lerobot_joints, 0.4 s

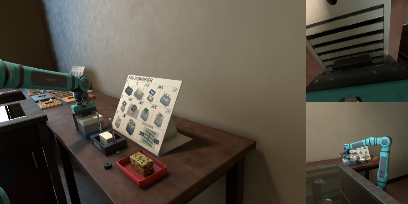R joints -36 -9 116 0 73 -59, 462 288 32, 0 0 -100, -100 -9 0, 100. Camera 250 -765 407, 50 82 -27, 84 -54 -10
{"j1.pos": -35.7, "j2.pos": -8.7, "j3.pos": 115.8, "j4.pos": 0.0, "j5.pos": 73.0, "j6.pos": -59.5, "grip.pos": 91}

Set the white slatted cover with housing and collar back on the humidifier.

{"j1.pos": -35.6, "j2.pos": -9.0, "j3.pos": 114.4, "j4.pos": 0.0, "j5.pos": 74.7, "j6.pos": -59.5, "grip.pos": 82}
